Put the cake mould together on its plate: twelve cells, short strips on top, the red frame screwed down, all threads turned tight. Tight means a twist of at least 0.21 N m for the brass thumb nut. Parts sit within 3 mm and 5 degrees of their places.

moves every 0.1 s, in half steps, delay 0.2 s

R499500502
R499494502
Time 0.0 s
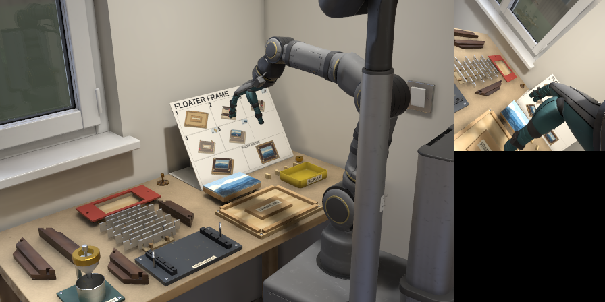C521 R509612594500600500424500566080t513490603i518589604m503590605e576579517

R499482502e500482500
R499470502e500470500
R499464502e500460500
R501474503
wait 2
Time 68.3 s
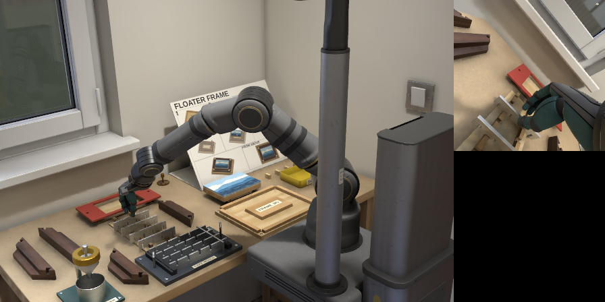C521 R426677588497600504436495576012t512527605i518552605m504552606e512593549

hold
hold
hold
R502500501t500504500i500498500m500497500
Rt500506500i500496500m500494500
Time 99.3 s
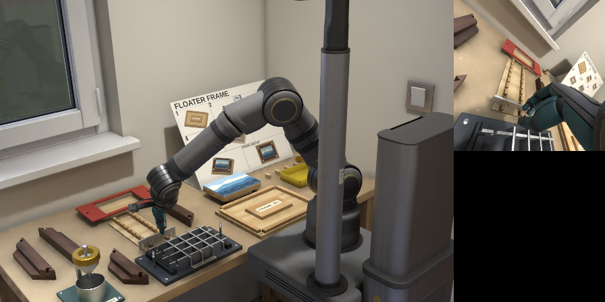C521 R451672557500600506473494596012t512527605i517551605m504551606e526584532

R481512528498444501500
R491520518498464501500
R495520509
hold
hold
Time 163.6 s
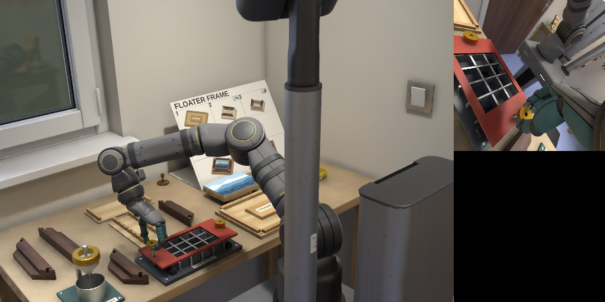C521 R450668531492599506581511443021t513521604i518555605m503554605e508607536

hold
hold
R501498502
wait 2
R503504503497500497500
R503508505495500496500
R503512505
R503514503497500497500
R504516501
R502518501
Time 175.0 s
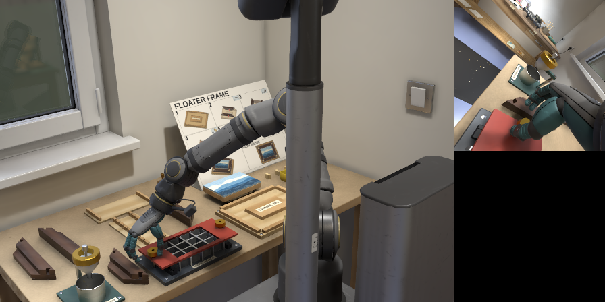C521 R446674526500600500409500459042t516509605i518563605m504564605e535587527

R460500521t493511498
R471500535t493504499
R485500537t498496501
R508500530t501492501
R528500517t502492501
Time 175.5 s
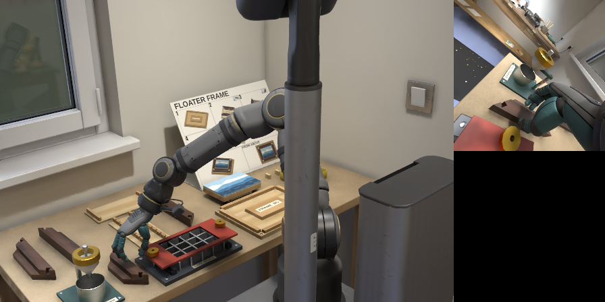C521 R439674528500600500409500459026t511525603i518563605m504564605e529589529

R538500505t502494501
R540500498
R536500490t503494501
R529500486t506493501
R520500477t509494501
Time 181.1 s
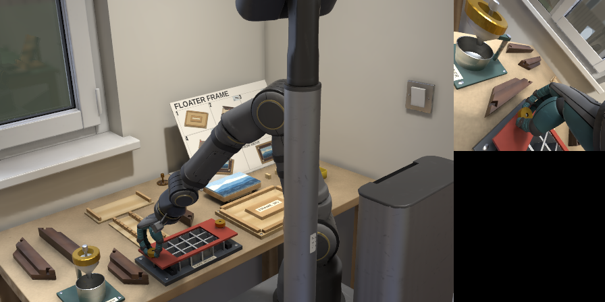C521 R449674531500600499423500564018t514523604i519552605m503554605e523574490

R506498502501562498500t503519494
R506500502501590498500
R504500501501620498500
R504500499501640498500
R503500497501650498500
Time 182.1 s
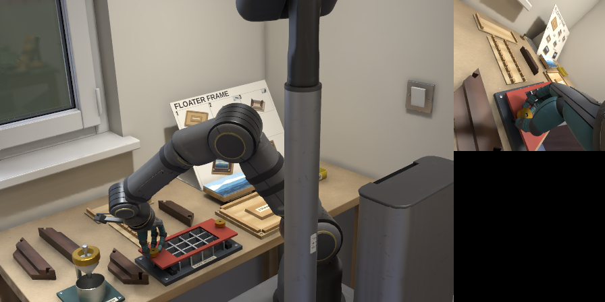C521 R449674532499600501549500587018t515522604i519552604m503553605e502583482

R500500494498590499500t505519494i497485494m501490496
R500500494498554499500
hold
R498500491498510499500t507519494
hold
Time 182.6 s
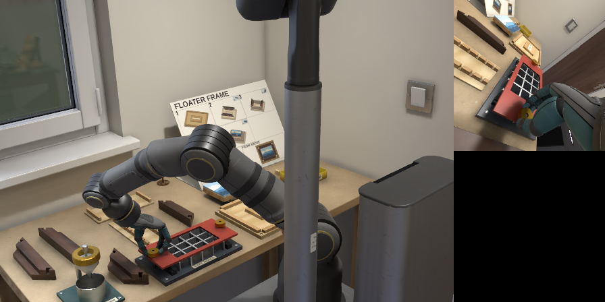C521 R450674532500600501592500538018t513522604i518552604m504555605e489594484

hold
hold
R498500493498512499500t508519494i499485494
R498500493498524499500
R498500493498542499500
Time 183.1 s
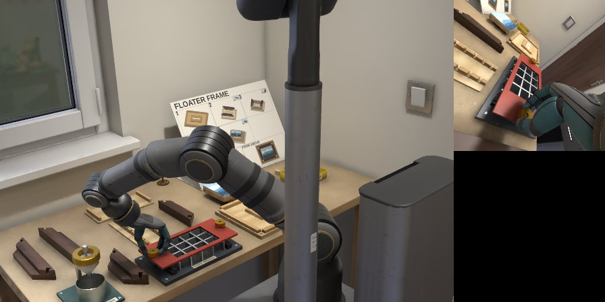C521 R450674532500600501593500536018t513522604i518552605m504555605e488594484

R498500493498556499500i498484493m500489495
R498500493498556499500
R498500493498550499500
Ri499485494
R495500488498518499500t500512496i500485494m500488495
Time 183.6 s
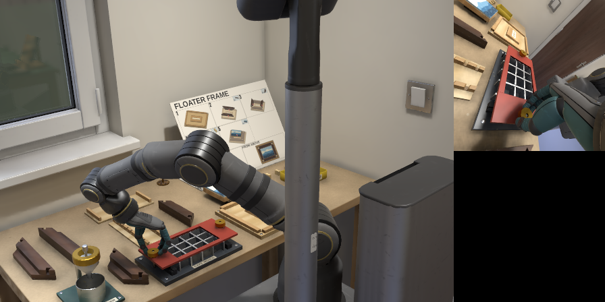C521 R450674532500600501600500509017t517523604i517552604m504555605e486597487

Rt497509497m500487494
Rt496509497i499486494
Rt496510497
hold
R495498490498502501500t495515494i498491497m501492498
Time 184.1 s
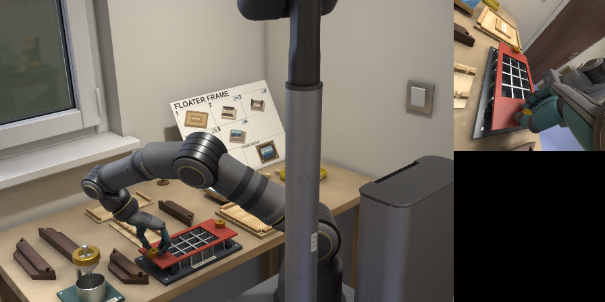C521 R450674532500600501600500498012t521527603i519549604m503554604e484599489

R493498488498514501500
R495500488498528501500
R495500488498542499500i499488495m500490496
R495500488498544499500
R496500486498536499500
Rt497517494i499488496m499487496
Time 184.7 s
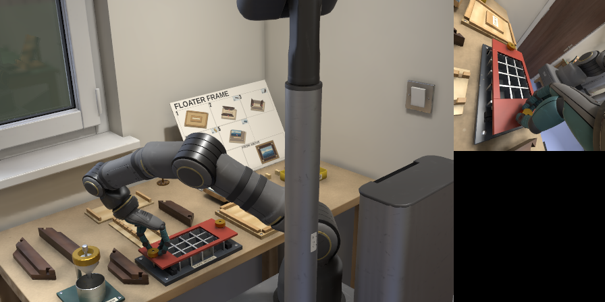C521 R450674533500600500599500484013t518528603i518550604m504557606e484600491

hold
hold
hold
hold
Rt499509497i499494498m501493498
Rt500500499i499500500m501500500
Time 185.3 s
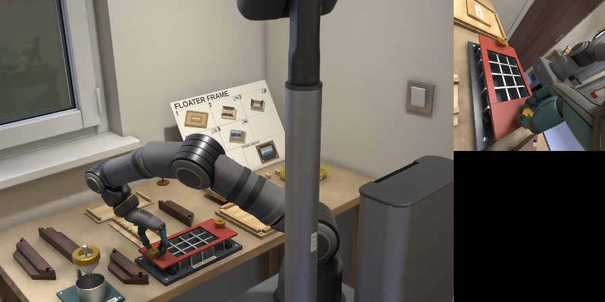C521 R450674533500600501596500472013t517527603i519549605m503557606e483601493

Rt500499500i500501500m500501500
Rt499499500i500501500m499501500
Rt499498500i499501499m499502499
Rt499497500i499502499m500502499
Rt498491501i499511500m500507499
R498500491t497493501i497513500m501504500
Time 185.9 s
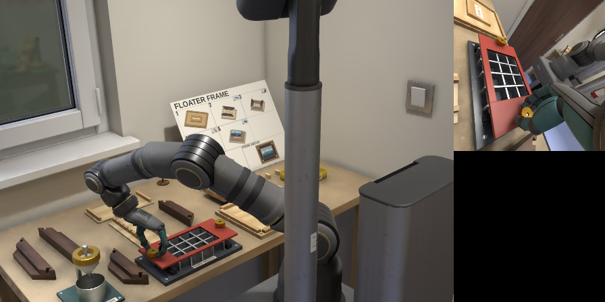C521 R450674532500600500596500472019t517524603i521552605m502559606e483601493

Rt497495501i496510500m501502500
R501500502500500500500t497498500i498503500
Ri499499500
Rt499499500
Ri500498500
hold
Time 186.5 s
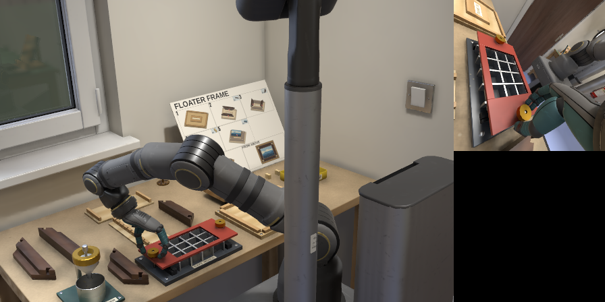C521 R449674531500600500596500472035t513516604i517564605m503564606e483601493

hold
hold
hold
R503498503
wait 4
R501498502496494501500
R501500502490486499500
R501500504478468497500
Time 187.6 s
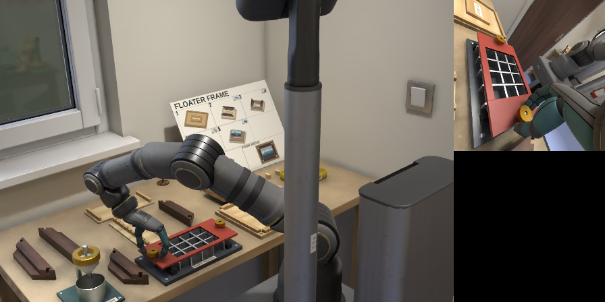C521 R449674531500600500596500472035t513516604i518563605m503564606e483601493

R500500506463452497500
R500500508449434495500
R499500510440420497500
R499502510439418494500
R500502508445426496500
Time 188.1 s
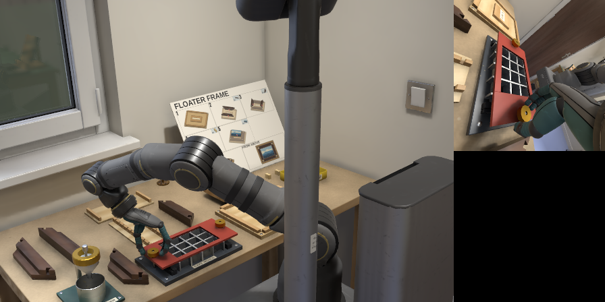C521 R449674531504598481600495498035t513516604i518563605m503564606e483603495

R500502506457444496500
R501500504469460499500t500503500i500498500m500496499
Rt500505500i500496500m500494499
Ri500496500m500495500
Rt500504500i500496500m500496500
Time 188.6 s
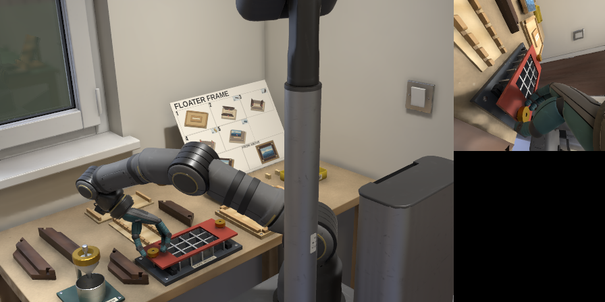C521 R450674532520588456592499540032t513517604i518562605m503562605e481608500

R501500502498498499500t500499500i500496500m500496500
Ri500496500m500495500
Ri500496500m500495500
Ri500501500m500495500
R500498500t500509499i500496499m500498499
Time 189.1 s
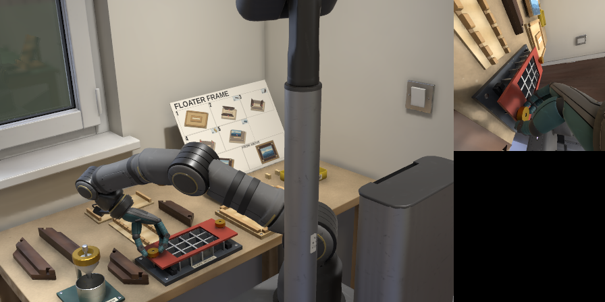C521 R450674532522586455590500543024t513518605i518556605m503554605e481608500

Rt502523494i500487496m500494497
Rt502527491i499484494m500492496
hold
Rt501525491i499483494m501489496
Rt502527490i500482493m501489495
R502500501500502500500t502530487i500480492m501487494
R502500501500514500500t501525490i499483494m501489495
R504500501500528500500t501527490i498482494
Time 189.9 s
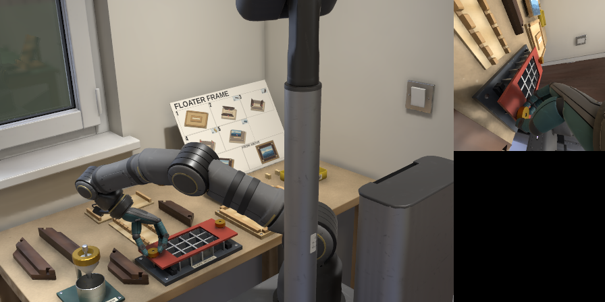C521 R450674532522586455590500543019t514522604i519554605m503553605e481608500

R504500501500538500500t501530488i497480492m501488495
R504500499500542500500t501525491i498484494m500490496
R504498499500532500500t503527489i498483493m500489495
R503498497t505531487i499481492m500487494
Rt506534485i499480492m501486494
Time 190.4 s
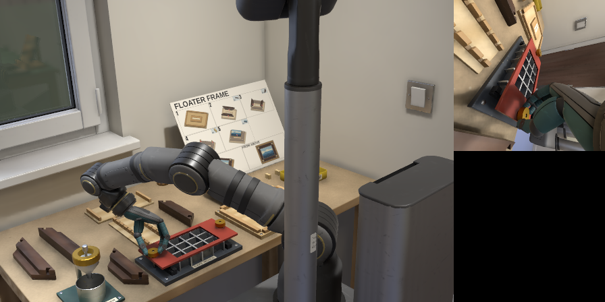C521 R450674532513587452597500526019t511521604i518553605m504554605e481609503

Rt507536484i499479491
Rt507536483
hold
R500498494498502501500
R500496492499510502500
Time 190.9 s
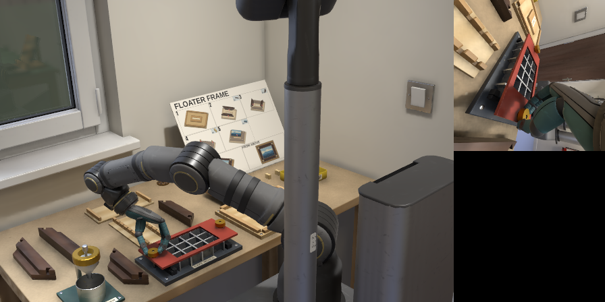C521 R450674533511587451598499520019t510521604i514552604m505553605e481609504

R502496492499522502500
R502496492500538500500
R503496490498550499500
R503496490498552499500
R503496490498544501500t509536482m499486493
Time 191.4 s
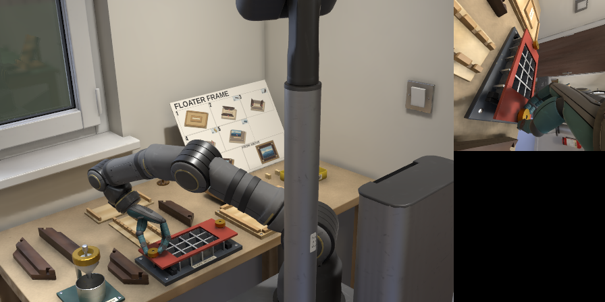C521 R450674533506587451599500512019t510521604i515552604m505553605e482609505

R501496490498530501500
hold
hold
R497496489
R497496489500504500500t511536483i501481492
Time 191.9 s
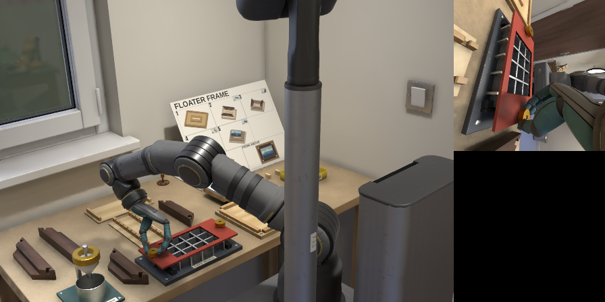C521 R451674533494587451599500487019t509521604i515552604m502553605e483608508

hold
hold
Ri503479491m502487495
R499500498500504500500t506536483i504477490m502492498
R500502500500516500500
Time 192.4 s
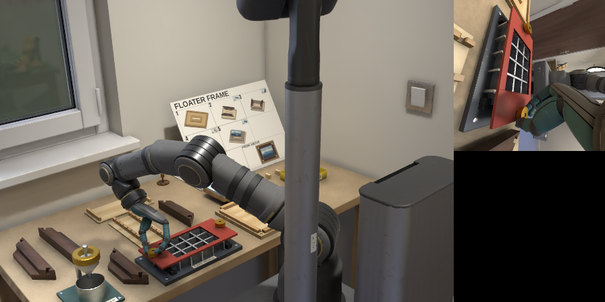C521 R450674531493587451599500486017t515522604i514554605m502549603e483607507

R503504503500530500500
R503504503500544500500t502535483m500494497
R504504501500548500500
R504504501500538500500
hold
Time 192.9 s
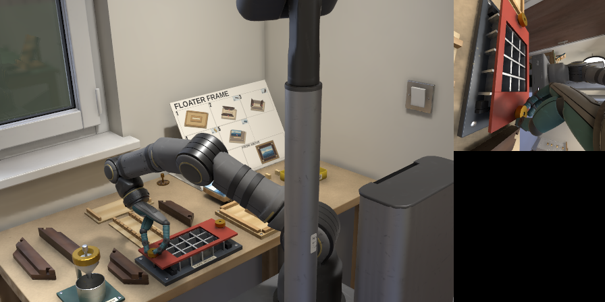C521 R450673531486587452596499472017t514522604i517554605m503549603e484606508

hold
R500502500501504502500
hold
hold
R499502502501490502500t506528490i500483494m501495499
R499504504501480502500t502510498i500494499m500498500
